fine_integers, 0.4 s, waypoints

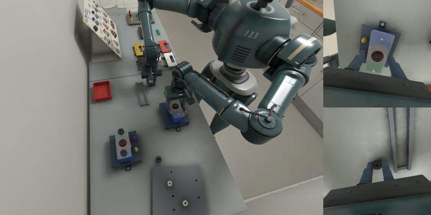R 379 -221 15, 1 0 -100, 94 -34 1, 24. L 395 19 100, 0 0 -100, 94 -35 0, 64. Base. Camera 713 322 711, -35 -44 -83, -82 56 4
37938,-22054,1471,25672,18075,105,2447,39481,1918,9987,-25786,-17914,-60,6440,0,0,0

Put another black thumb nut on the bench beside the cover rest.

37928,-22057,1174,25674,18074,91,3947,39575,1867,9983,-25793,-17917,-52,2627,8,10,2
